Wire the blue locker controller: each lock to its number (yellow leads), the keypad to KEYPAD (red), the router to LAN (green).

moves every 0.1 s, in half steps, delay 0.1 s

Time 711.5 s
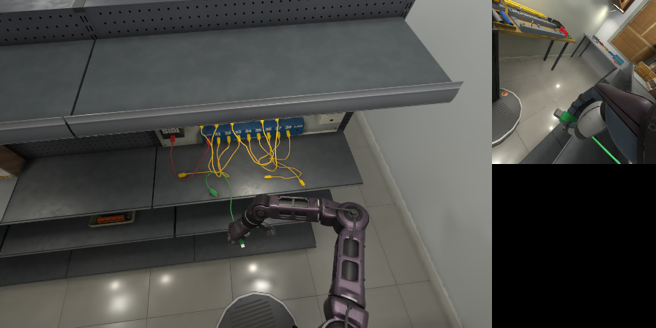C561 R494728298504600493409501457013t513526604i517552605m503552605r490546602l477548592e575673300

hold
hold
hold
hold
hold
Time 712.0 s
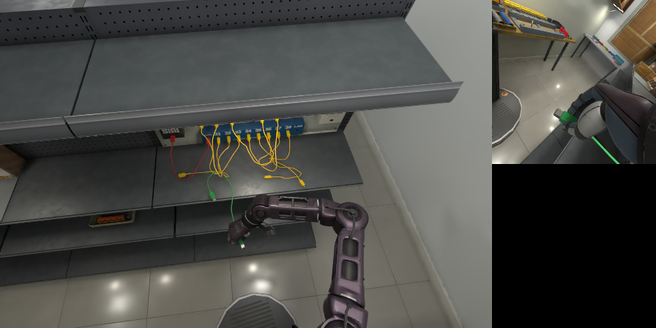C561 R493728298504600492409501458013t513526604i517552605m503552605r490546602l477548592e575673299

hold
hold
hold
hold
R501498493
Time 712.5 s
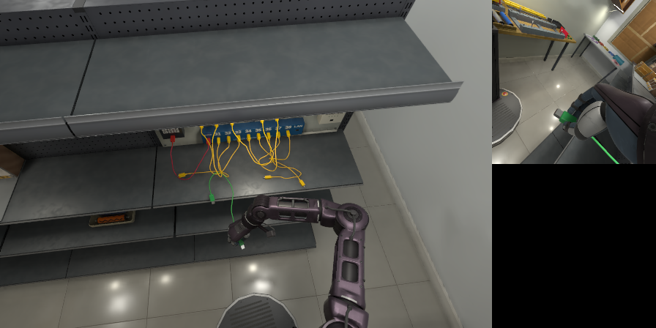C561 R493728298504600492409501458013t513526604i517552605m503552605r490546602l477548592e575673299

R505496488
R510496484
R513494477501502502500
R517492471
R521492467502502499500
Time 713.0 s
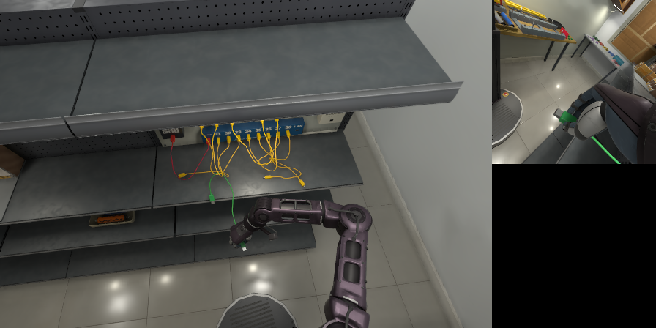C561 R495728295504600493409500458013t513526604i517552605m503552605r490546602l477548592e577673298

R523492466502502499500
R523490466
R523490466501502502500
R523492466
R522492464500502500500
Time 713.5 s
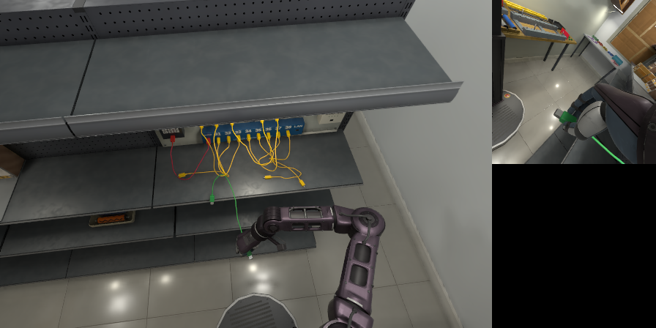C561 R501725288503600494409500460013t513526604i517552605m503552605r490546602l477548592e585671295

R522492464500502500500
R522490464
R523492466502502499500
R520492469e524490485
R517494471501502502500e521492484
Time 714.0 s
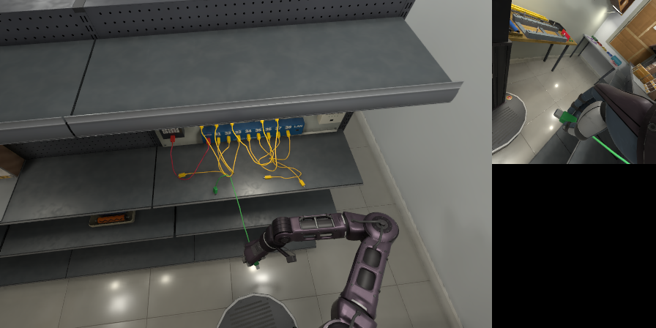C561 R507723280503600495408500461013t513526604i517552605m503552605r490546602l477548592e592670290

R511494478e520492487
R509496482500500500500t501514496i500492498
hold
Rt501513496
Rl500499500
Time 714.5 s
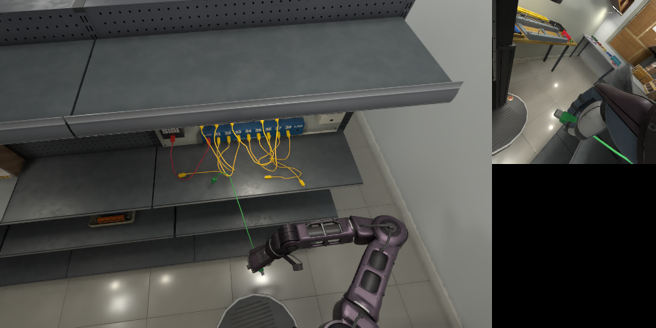C561 R511722275502600495408500462013t513526604i518552606m503552605r490546602l477548592e595669288

hold
hold
hold
hold
hold
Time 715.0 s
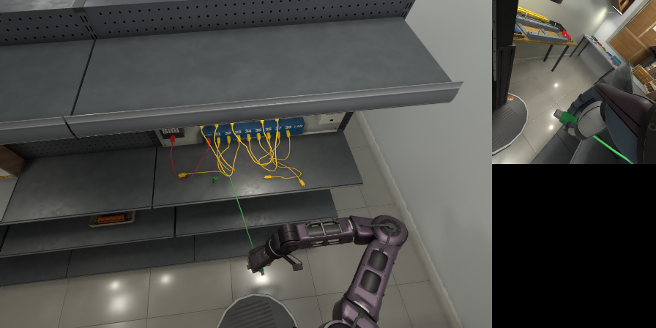C561 R511722275502600495408500462013t513526604i518552606m503552605r490546602l477547592e595669288

hold
hold
hold
hold
hold
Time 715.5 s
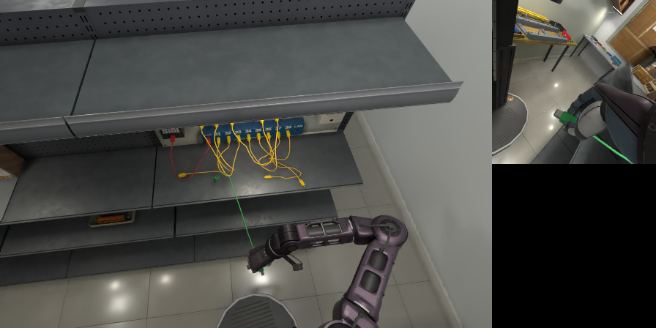C561 R511722275502600495408500462013t513526604i518552606m503552605r490546602l477547592e595669288

hold
hold
hold
hold
hold
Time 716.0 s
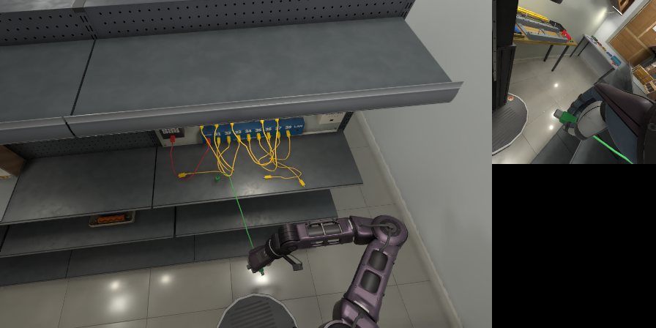C561 R511722275502600495408500462013t513526604i518552606m503552605r490546602l477547592e595669288

hold
hold
hold
R504500498
R510502497500498500500
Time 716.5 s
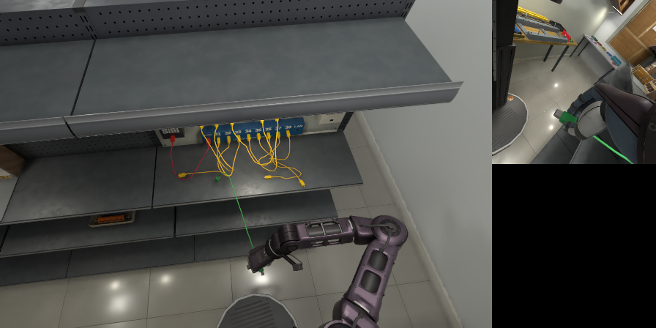C561 R511722275502600495408500462013t513526604i518552606m503552605r490546602l477547592e595669288

R517504498503496501500
R521504498503496501500
R529506499503494501500
R536506499503492501500
R538508500504492503500
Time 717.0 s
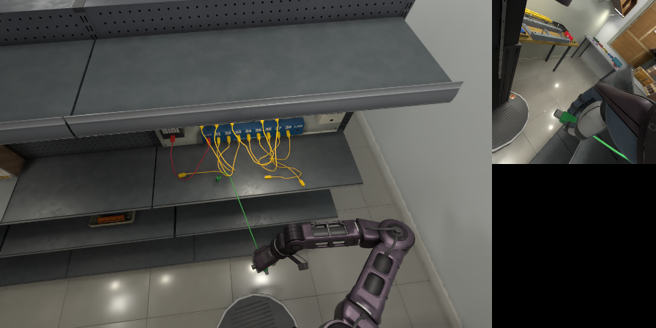C561 R516724276501600497409500458013t513526604i518552606m503552605r490546602l477547592e601669283

R538508500504492503500
R538508500503492501500
R537506501504492500500
R534506500504494500500t501514496m500494498
R529506499503494501500
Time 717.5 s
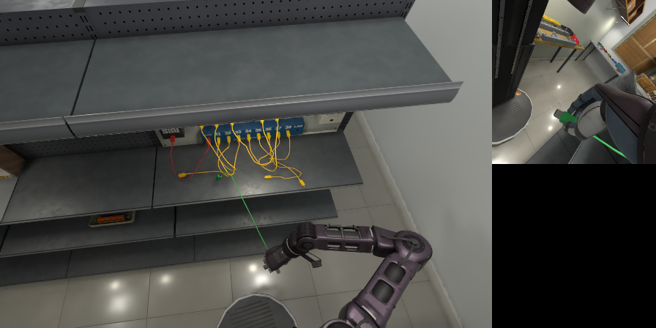C561 R526725277499600500412500452013t513526604i518552606m503552605r490546602l477547592e609668275

R521504498
R515504499502496499500r500499500
hold
R502500499
hold
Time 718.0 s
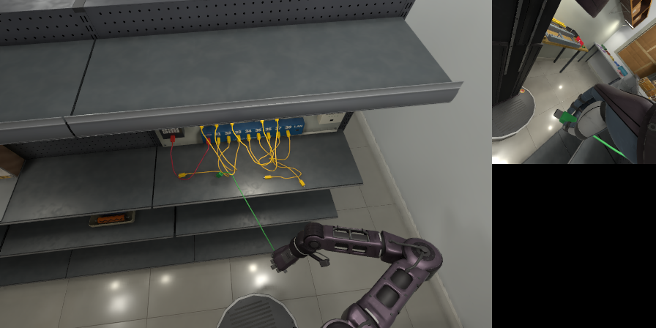C561 R531726277499600502414500449013t513526604i518552606m503552606r490546602l477547592e611668272

hold
hold
hold
hold
hold
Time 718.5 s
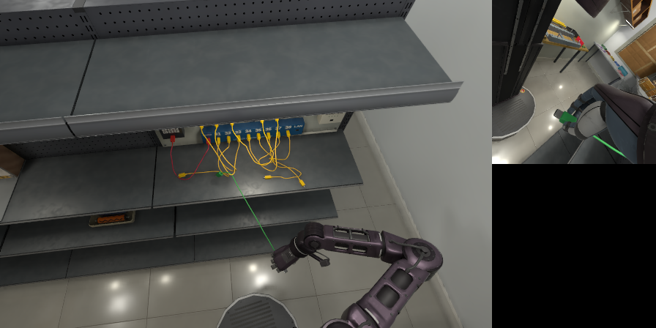C561 R531726277499600502414500449013t513526604i518552606m503552606r490546603l477547592e611668272

hold
hold
hold
hold
hold
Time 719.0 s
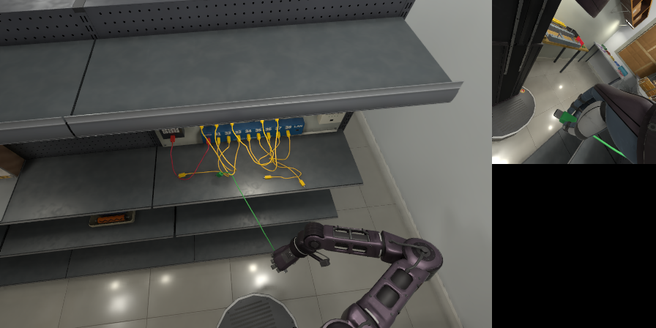C561 R531726277499600502414500449013t513526604i518552606m503552606r490546603l477547592e611668272

hold
R504500498
R509502500500498500500
R516502501501496502500
R522502500501494502500
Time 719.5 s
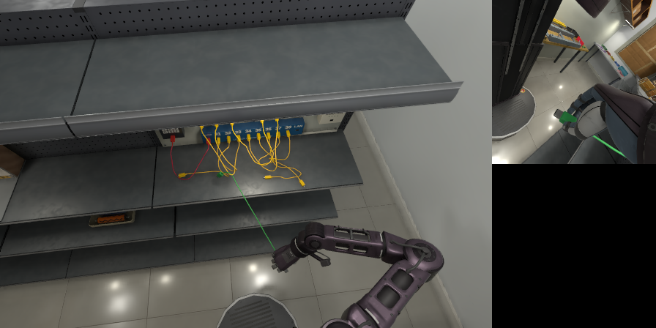C561 R532727277499600502414500449013t513526604i518552606m503552606r490546603l477547592e612668271

R530504500501492502500
R535506502500492500500
R535506502500492500500
R530504500502492499500
R522502500502494499500
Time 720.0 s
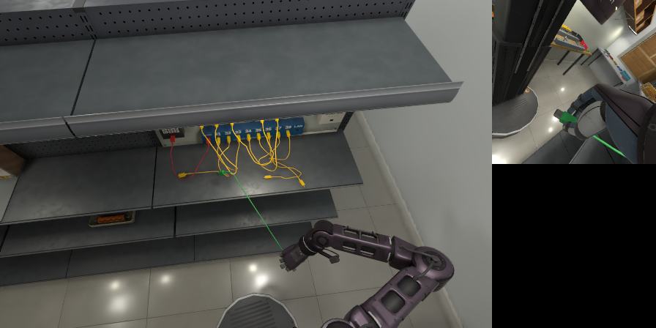C561 R540728278497600502418499443013t513526604i518552606m503552606r490546603l477547592e616667265

R515502499500496500500
R506502499500498500500
R502500499
hold
hold
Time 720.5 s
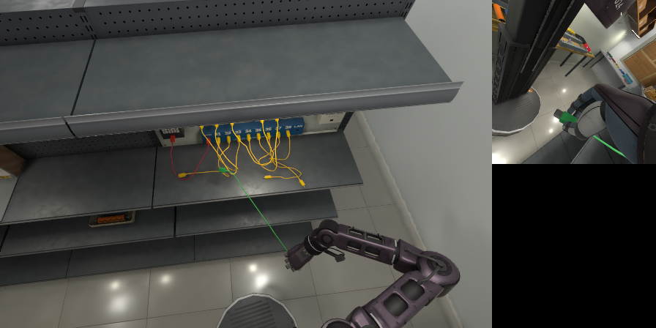C561 R543728279497600502419499441013t513526604i518552606m503552606r490546603l477547592e617667264

hold
hold
hold
R497500499
hold
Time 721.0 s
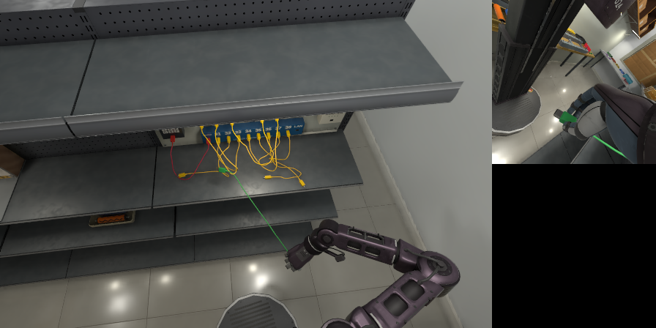C561 R543728279498600502419500441013t513526604i518552606m503552606r490546603l477547592e617667264

hold
hold
R505498502502502499500
R513496507503506501500
R523494515505510502500
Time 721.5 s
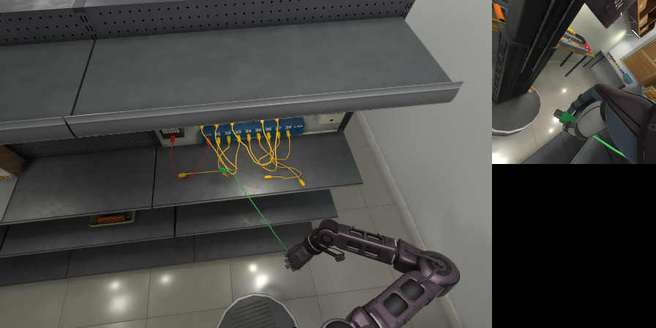C561 R544728279498600503419500442013t513526604i518552606m503552606r490546603l477547592e617666262

R533492519506514503500
R542488525509518504500
R550486531509520504500
R552486531509522504500
R553484533509522504500
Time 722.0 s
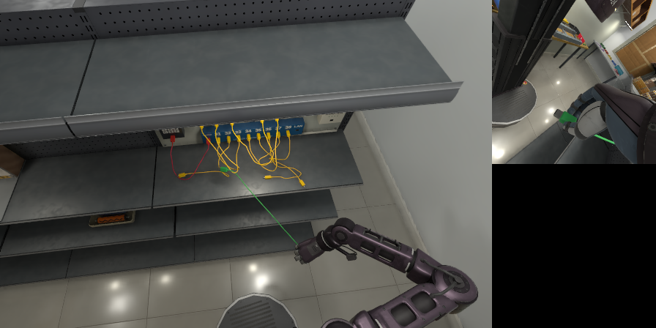C561 R552726285495599509412500452013t513526604i518552606m503552606r490546603l477547592e621664254

R552484534511522503500t501515495i500491497
R551484537511522503500t501514496i500492497
R552484539511524503500
R550482539508524503500t502516495i499491497m501493498
R547482539508524503500t502518494i499490497e507502474
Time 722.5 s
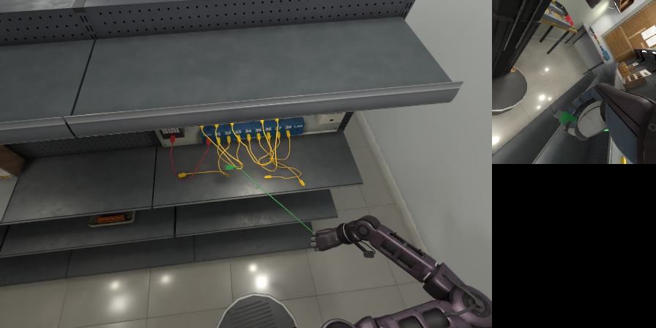C561 R567721296494598520404500472013t512526604i518551605m503552606r490546603l477547592e625661242

R545482540509526500500t502516495i499491497e505502479
R545482542509526500500t502518494i500490497r500498499l500499500e503502485
R543480543509526500500t501514495i500491497e502500490
R541480544507526501500
R539478545506528499500
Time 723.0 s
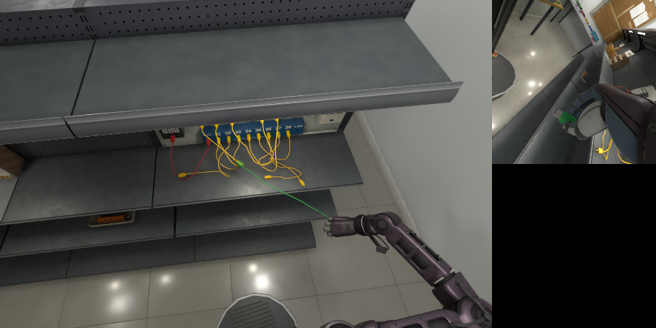C561 R579717307498596527400500494013t513526604i518551606m504552606r489546603l477546592e625661238

R540478547506528499500t501515496
R537478546508528498500
R533482542508524498500
R527484535506520499500
R521486527504516498500
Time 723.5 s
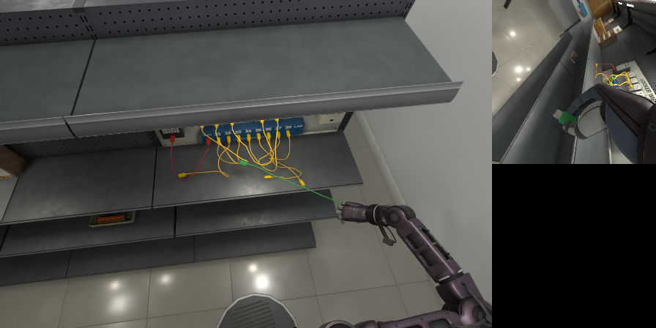C561 R589712317505595532401500515013t513525605i518551605m504551606r489546603l477546592e625661239

R515490519504512498500
R507494510r500498500
hold
hold
hold
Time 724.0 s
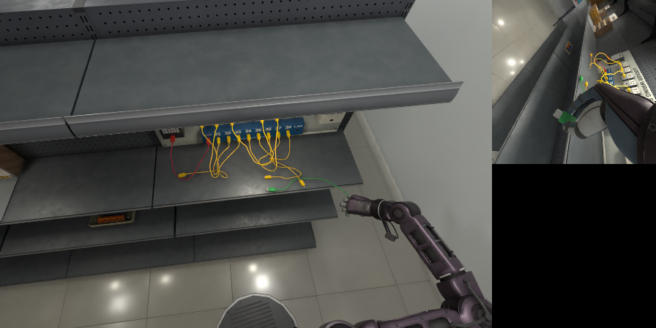C561 R593710322508594533403500524013t513525605i518551605m504551606r489545603l477546592e625661240

hold
hold
hold
hold
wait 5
B502500500
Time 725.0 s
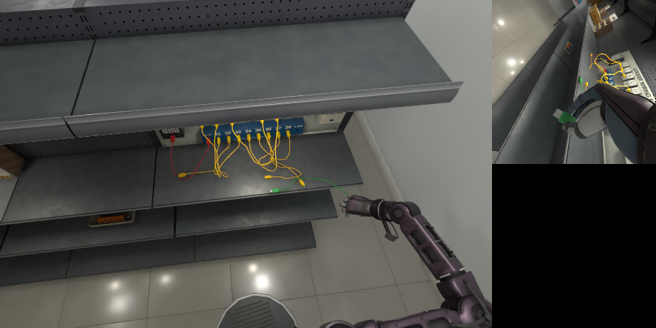C561 R592710322508594533403500523013t513525605i518551605m504551606r489545603l477546592e625661240

B509499500
B521497500
B535495500
B548493500
B557492501
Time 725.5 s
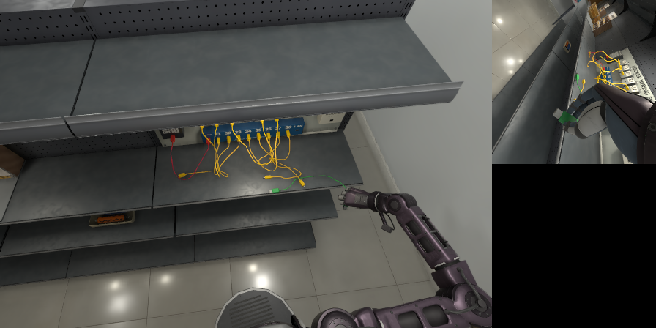C561 R591710331508594534403500524013t513525605i518551605m504551606r489545603l477546592e624661248

B561491501
B561491501
B558492500
B552493500
B542494500
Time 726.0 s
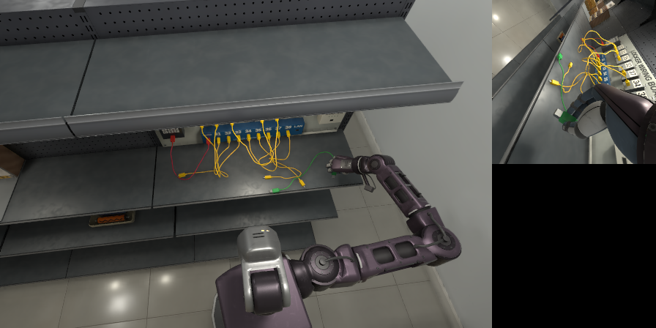C561 R586710364508594533403500523013t513525605i518551605m504551606r489545603l477546592e619661279

B529495500
B516497500
hold
hold
hold
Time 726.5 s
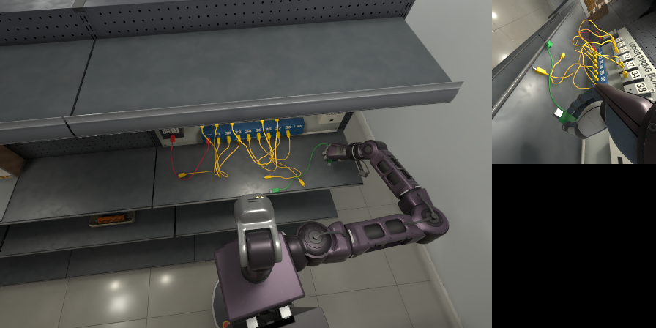C561 R585710374508594533403500523013t513525605i518551605m504551606r489545603l477546592e618661292

hold
hold
hold
hold
hold
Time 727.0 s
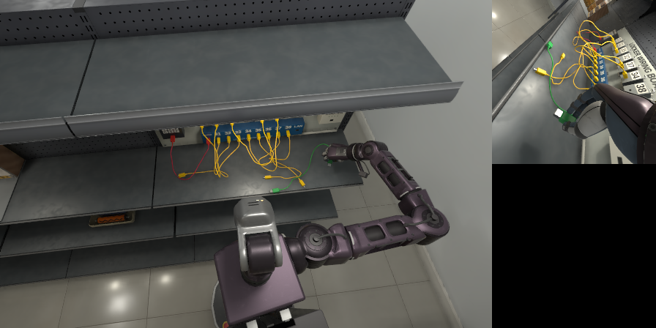C561 R585710375508594533403500523013t513525605i518551605m504551606r489545603l477546592e618661293

hold
hold
hold
hold
hold
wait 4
